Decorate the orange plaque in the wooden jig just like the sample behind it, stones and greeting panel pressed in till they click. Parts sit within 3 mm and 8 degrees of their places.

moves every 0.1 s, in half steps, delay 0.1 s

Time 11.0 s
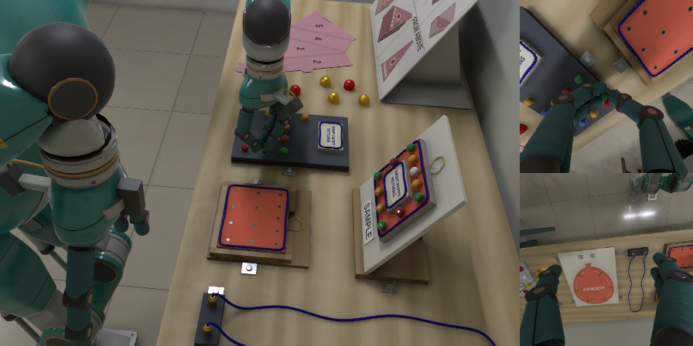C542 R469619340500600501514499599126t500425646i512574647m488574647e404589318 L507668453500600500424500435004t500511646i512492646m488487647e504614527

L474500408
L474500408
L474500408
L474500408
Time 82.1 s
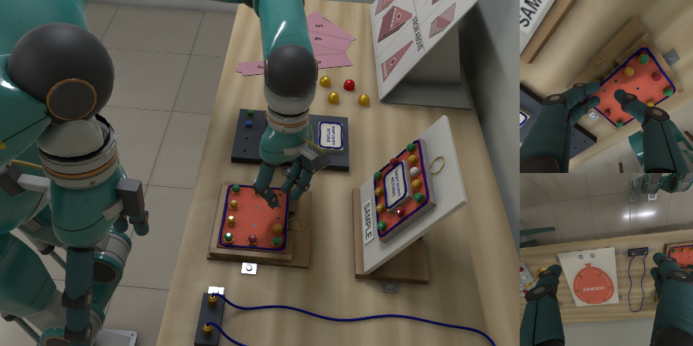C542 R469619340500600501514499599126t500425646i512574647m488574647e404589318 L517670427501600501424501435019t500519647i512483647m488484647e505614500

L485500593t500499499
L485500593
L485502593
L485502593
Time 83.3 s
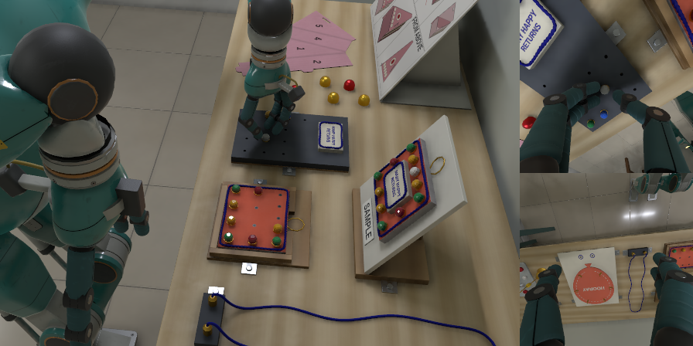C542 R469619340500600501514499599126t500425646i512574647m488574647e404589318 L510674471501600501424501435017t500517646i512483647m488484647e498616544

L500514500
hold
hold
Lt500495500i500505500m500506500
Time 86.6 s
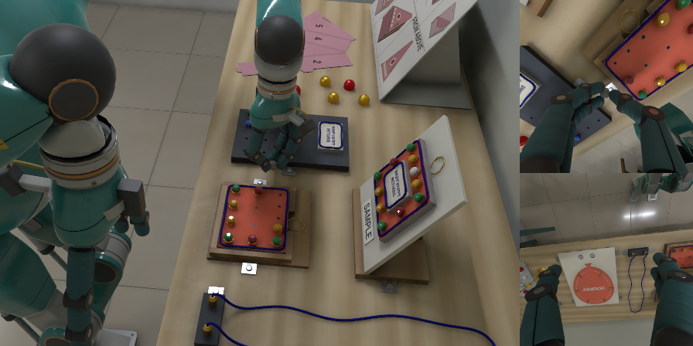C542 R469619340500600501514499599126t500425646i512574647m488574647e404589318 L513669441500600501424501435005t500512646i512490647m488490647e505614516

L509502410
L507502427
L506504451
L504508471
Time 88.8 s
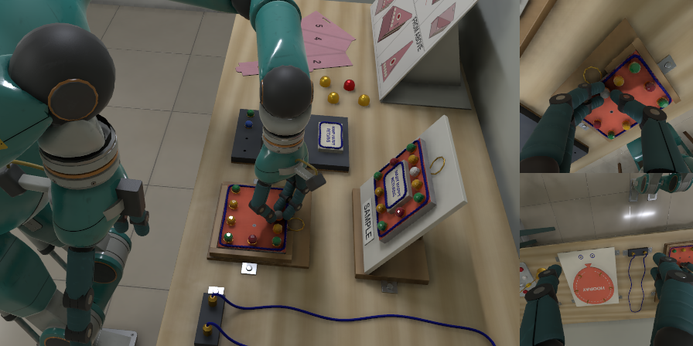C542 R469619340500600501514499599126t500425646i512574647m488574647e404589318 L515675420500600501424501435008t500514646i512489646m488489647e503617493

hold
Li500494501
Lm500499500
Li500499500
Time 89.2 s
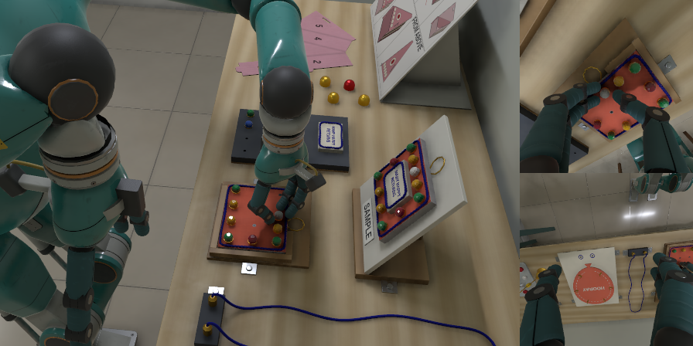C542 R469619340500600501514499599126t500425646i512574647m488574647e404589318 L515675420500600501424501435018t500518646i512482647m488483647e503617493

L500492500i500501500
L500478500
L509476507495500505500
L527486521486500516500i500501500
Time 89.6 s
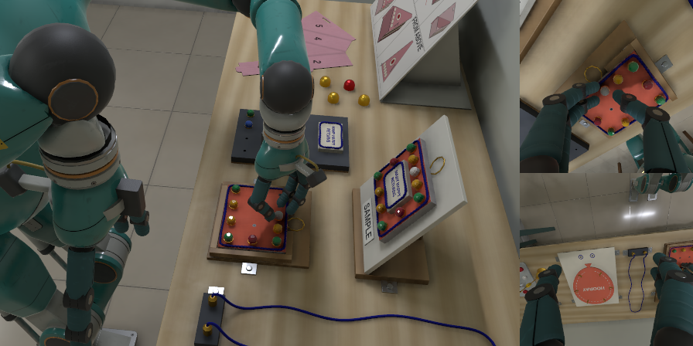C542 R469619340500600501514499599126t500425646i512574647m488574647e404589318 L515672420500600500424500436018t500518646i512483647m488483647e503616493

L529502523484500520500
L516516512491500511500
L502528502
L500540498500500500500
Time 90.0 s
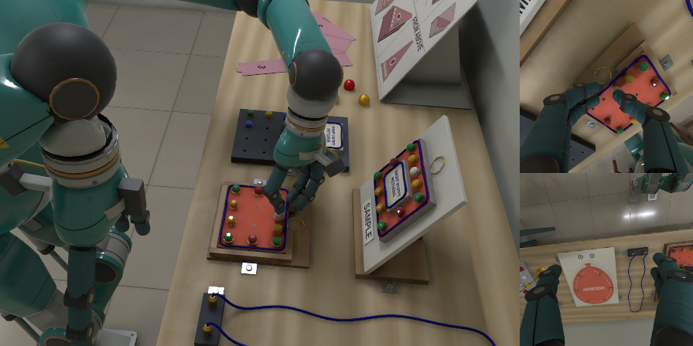C542 R469619340500600501514499599126t500425646i512574647m488574647e404589318 L519673423490599491424487436016t500517645i512483647m488483647e504619499

L502548502
L504546503
Lt500504503
Lt500505504
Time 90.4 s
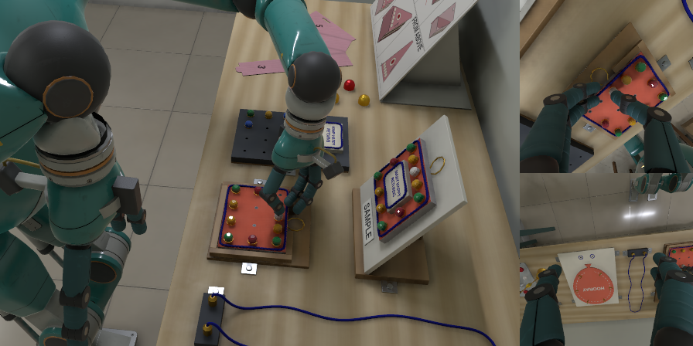C542 R468619341500600501514499599126t500425646i512574647m488574647e404589318 L519674422489599489424484437014t500515642i512483647m488483647e504620499

hold
L505522505511498491500t500506505
L504486503522498479500
L500470514521498477500t500505505
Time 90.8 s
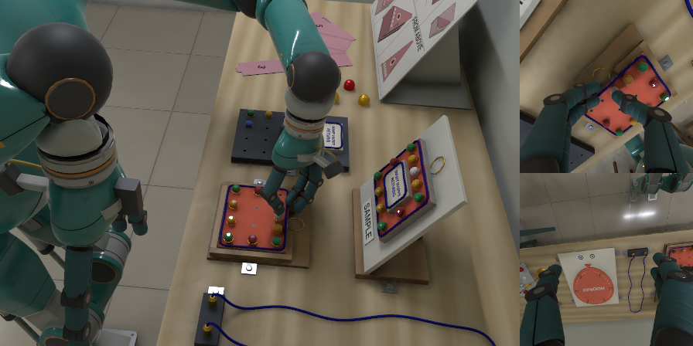C542 R468619340500600501514499599126t500425646i512574647m488574647e404589318 L519673423492599493424489436017t500518645i512483647m488483647e504620499

L492476533512500484500t500502502
L490490566t500498499
L489498592500500500500t500497498
L489500608t500497498
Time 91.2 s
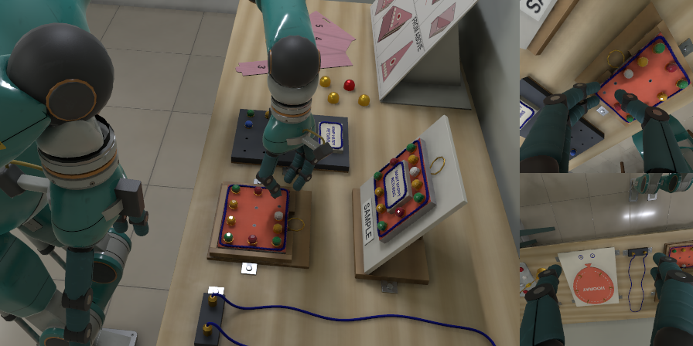C542 R469619340500600501514499599126t500425646i512574647m488574647e404589318 L518669433501600501424501436019t500520647i512483647m488483647e505614503

L486502613
L486500611
L486500611
L488500612
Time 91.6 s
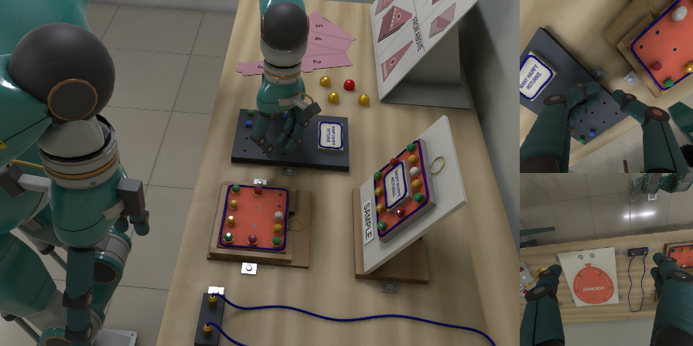C542 R469619340500600501514499599126t500425646i512574647m488574647e404589318 L515669458501600500424501436017t500518646i512483647m488483647e503614528

L488502612
L488500600e457482590
L488500584
L492506565
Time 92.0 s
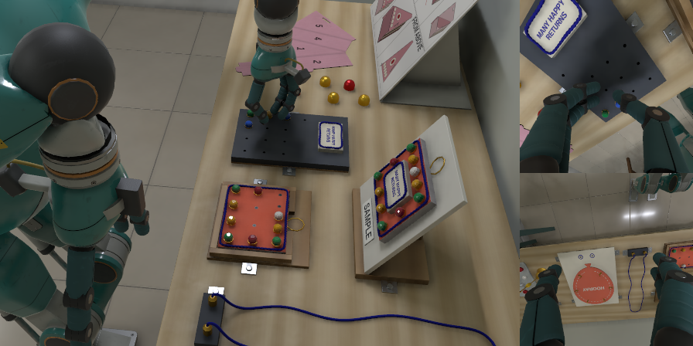C542 R469619340500600501514499599126t500425646i512574647m488574647e404589318 L512669483501600500424501436017t500518646i512483647m488483647e492611554

L495514541
L499522522
L499526508
L500524502
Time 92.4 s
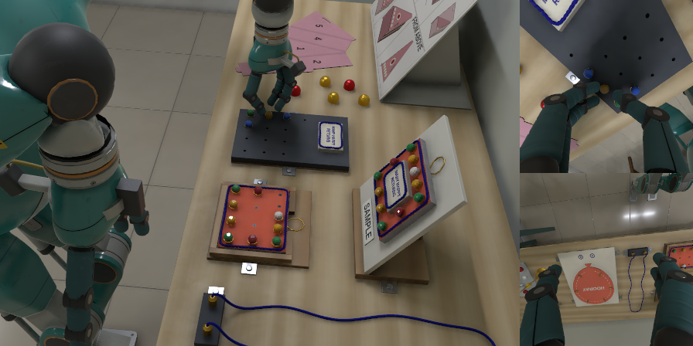C542 R469619340500600501514499599126t500425646i512574647m488574647e404589318 L511673489501600501424501436017t500518646i512483647m488483647e489611559

L500518498
L500512498
hold
L500504500
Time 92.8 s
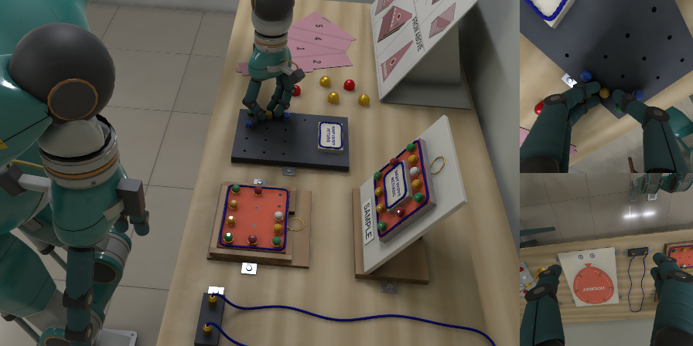C542 R469619340500600501514499599126t500425646i512574647m488574647e404589318 L511676489501600501424501436017t500517646i512483647m488483647e489613559

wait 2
Lt500494500i500505500m500506500
hold
Li500505500m500506500
Lt500494500i500506500m500506500
Lt500494500i500506500m500506500
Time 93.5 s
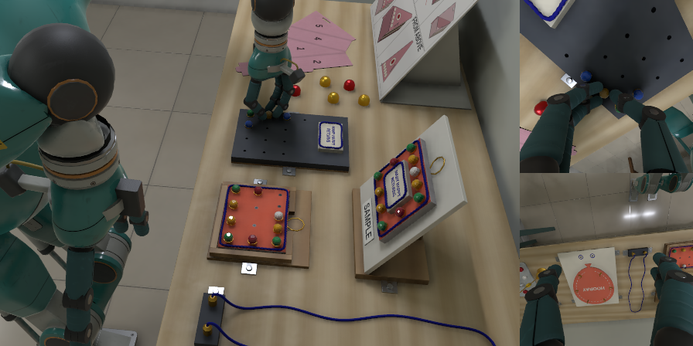C542 R469619340500600501514499599126t500425646i512574647m488574647e404589318 L511676489501600501424501436007t500513646i512488647m488488647e489613559

Lt500498499i500501499m500502499
Lt500497498i500502498m500503498
hold
Li500502499m500502499
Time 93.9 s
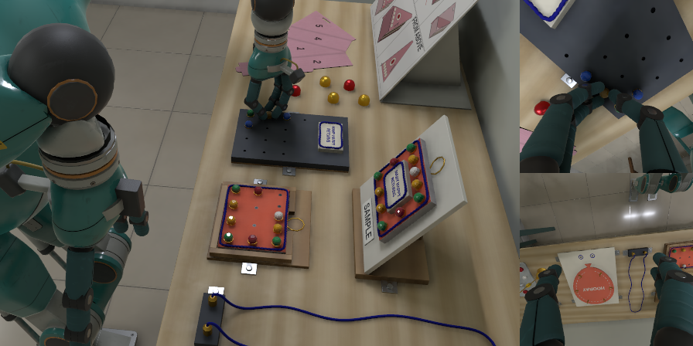C542 R469619340500600501514499599126t500425646i512574647m488574647e404589318 L511676489501600501424501436005t500512646i512489647m488490647e489613559

hold
hold
L500498502
L500494502
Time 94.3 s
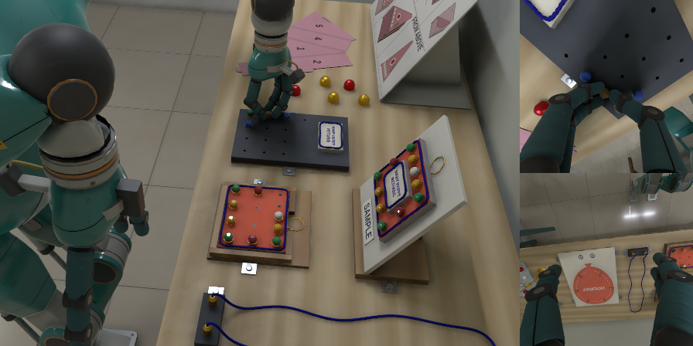C542 R469619340500600501514499599126t500425646i512574647m488574647e404589318 L511676489501600501424501436005t500512646i512489646m488490647e489613559

L502486500
L500478500
L500472500
L500470500
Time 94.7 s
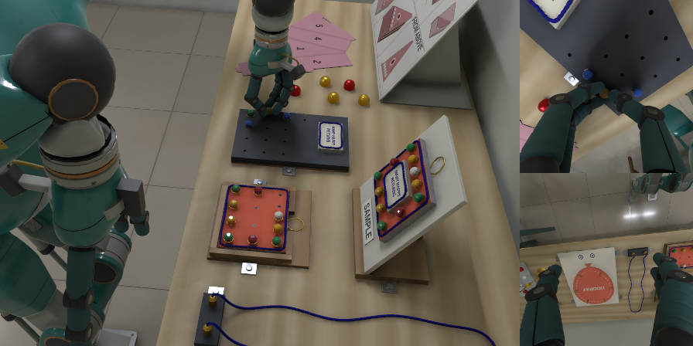C542 R469619340500600501514499599126t500425646i512574647m488574647e404589318 L511673489501600501424501436005t500512646i512489646m488490647e489612560

L502480500
hold
L500500500
hold
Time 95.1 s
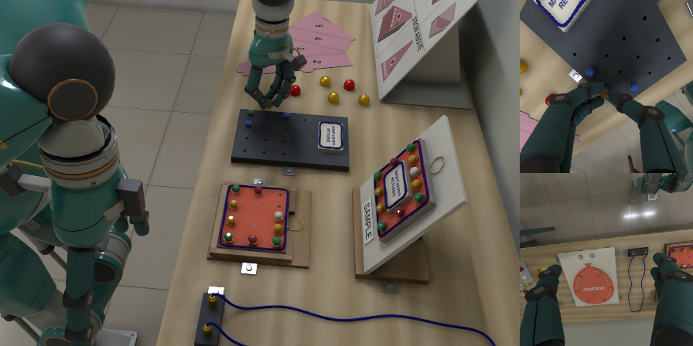C542 R469619340500600501514499599126t500425646i512574647m488574647e404589318 L511669489501600501424501436005t500512646i512489646m488490647e489610559

L500500496
L501498478
L502496453
L505498425
L508500404e548508413
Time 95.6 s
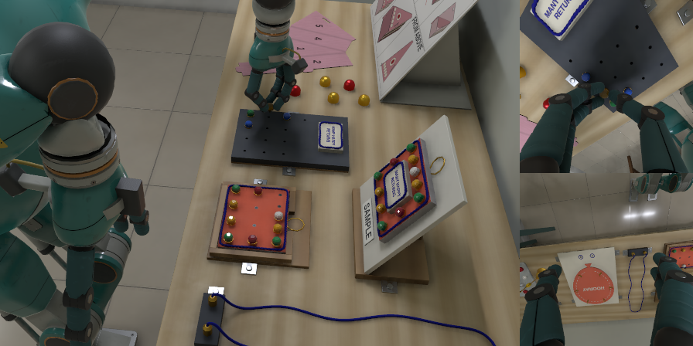C542 R469619340500600501514499599126t500425646i512574647m488574647e404589318 L511668482501600501424501436005t500512646i512489646m488490647e494612551

L507500394e546506402
L507500394e538506399
L507500394
L507500392
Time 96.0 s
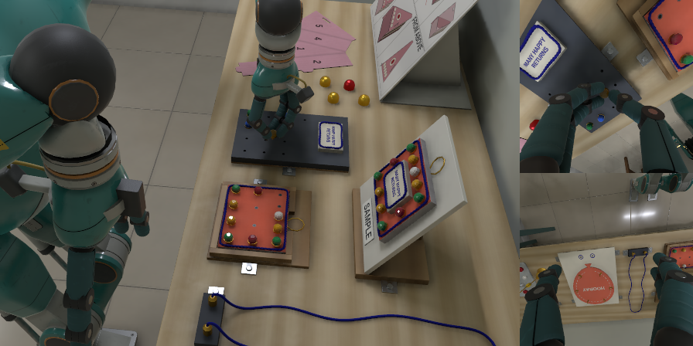C542 R469619340500600501514499599126t500425646i512574647m488574647e404589318 L513669462500600501424501436005t500512646i512489646m488490647e502613535

L507502394
L507500396
L507500410
L505500429
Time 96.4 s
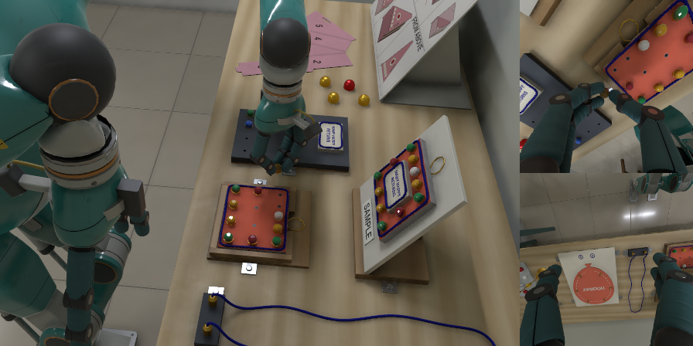C542 R469619340500600501514499599126t500425646i512574647m488574647e404589318 L515669436500600501424501436005t500512646i512489646m488490647e505614507

L504504451
L502508471
L500516488
L500522496
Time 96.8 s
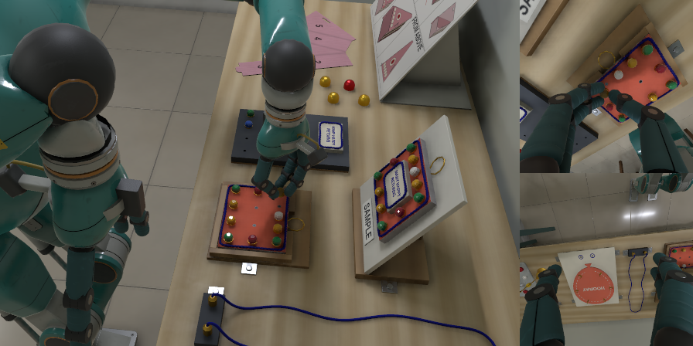C542 R469619340500600501514499599126t500425646i512574647m488574647e404589318 L516670427500600501424501436005t500512646i512489646m488490647e504614500

L500516500
hold
L500500500
hold
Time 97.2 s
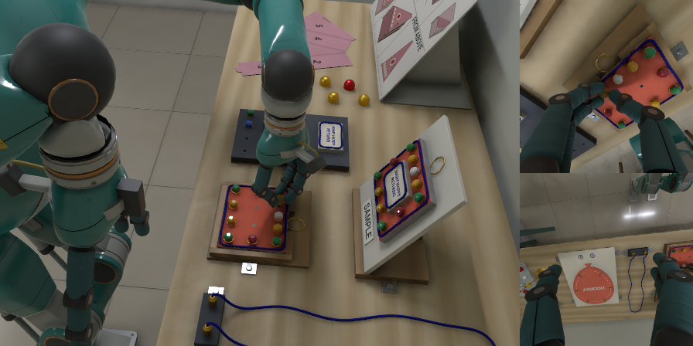C542 R469619340500600501514499599126t500425646i512574647m488574647e404589318 L516673427500600500424501435005t500512646i512489646m488490647e504616500

hold
L500502500
L500506500
L500510500
L500514500
L500510500
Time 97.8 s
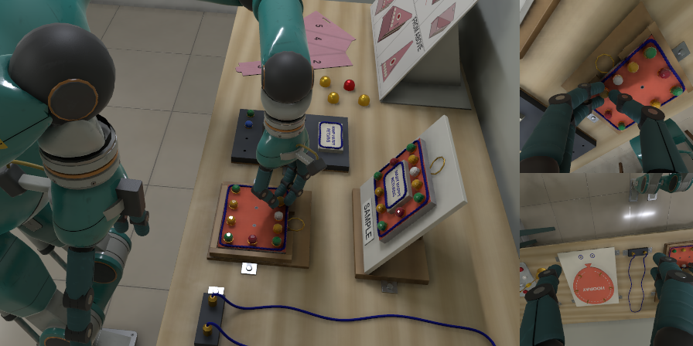C542 R469619340500600501514499599126t500425646i512574647m488574647e404589318 L516674427500600500424501435005t500512646i512489646m488490647e504617500

hold
hold
Lt500499500i500501500m500501500
Lt500501500i500501500m500501500
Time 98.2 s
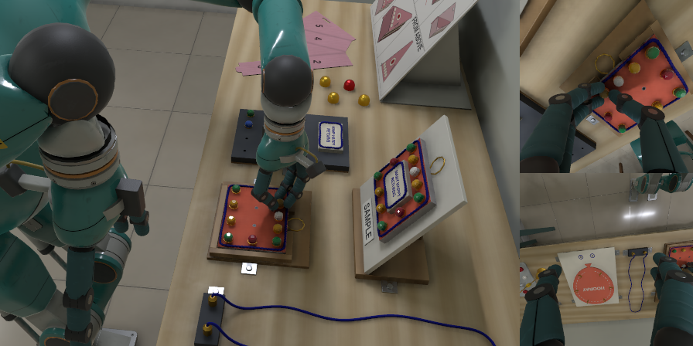C542 R469619340500600501514499599126t500425646i512574647m488574647e404589318 L516675427500600501424501435005t500512646i512489646m488490647e504617500

Lt500502500i500498500m500498500
Lt500503500i500497500m500497500
Lt500504500i500495500m500495500
Lt500504500i500494500m500494500
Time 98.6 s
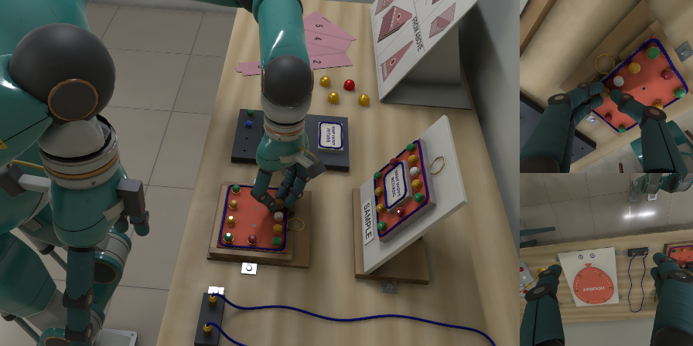C542 R469619340500600501514499599126t500425646i512574647m488574647e404589318 L516675427500600501424501435009t500514646i512488646m488488647e504617500

Li500494501m500496500
Li500494501
Li500498501
Li500501500
L500492500
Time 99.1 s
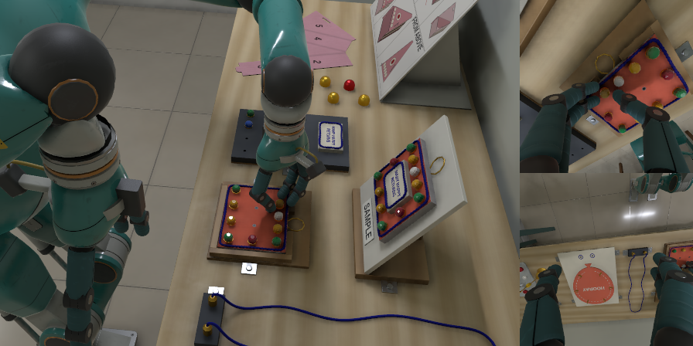C542 R469619340500600501514499599126t500425646i512574647m488574647e404589318 L516675427500600501424501435018t500518646i512482647m488483647e504617500

L500478500
L509476507495500507500
L527488521486500518500
L529502525484500518500
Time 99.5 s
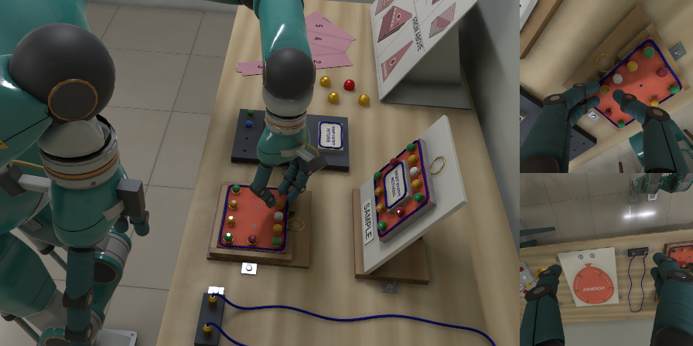C542 R469619340500600501514499599126t500425646i512574647m488574647e404589318 L517671428497600498424496436017t500518646i512483647m488483647e505617503

L516514514491500509500
L502526502
L500542498
L502548500
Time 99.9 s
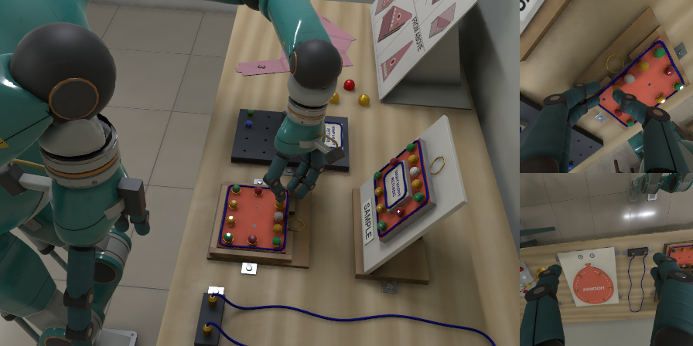C542 R469619340500600501514499599126t500425646i512574647m488574647e404589318 L520673430490599491424487436016t500517645i512483647m488483647e505619506

L504546503
Lt500504503
L506544503506498499500t500505504
Lt500506505
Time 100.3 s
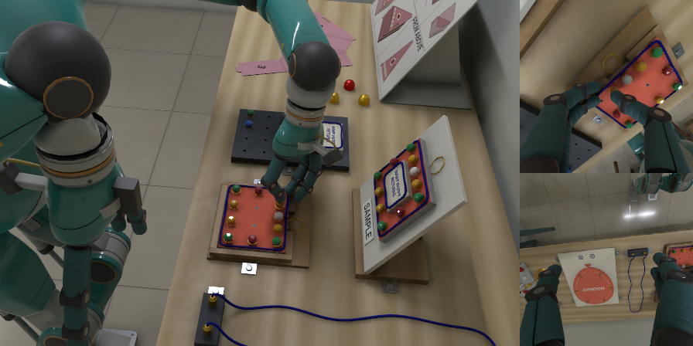C542 R468619341500600501514499599126t500425646i512574647m488574647e403589318 L519674430489599489424485437014t500515642i512483647m488483647e505620506

hold
L504522503511498491500t500507506
L504486501522498479500
L497472510521500477500t500506505
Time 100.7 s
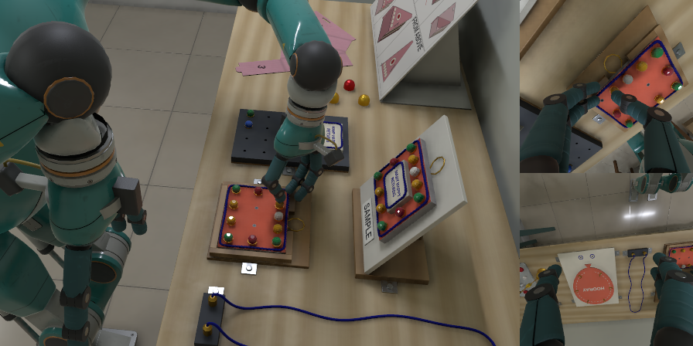C542 R468619340500600501514499599126t500425646i512574647m488574647e404589318 L520673430492599493424489436017t500517645i512483647m488483647e505618504

L488476530510500485500t500502502
L481490561t500497498
L476500584t500496497
L474502596
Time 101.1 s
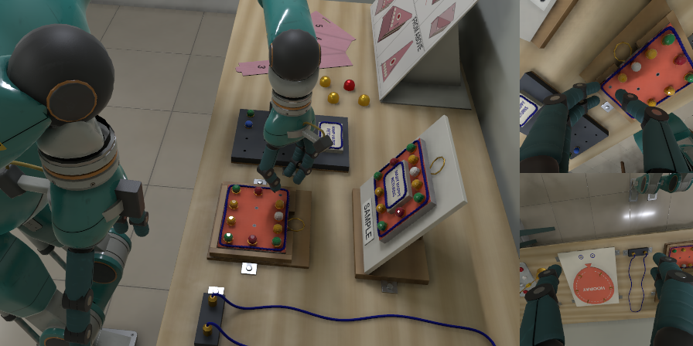C542 R469619340500600501514499599126t500425646i512574647m488574647e404589318 L518669437501600500423501436021t500521648i512483647m488483647e505615510

L470500600
L468500603
L470500600
L472500598
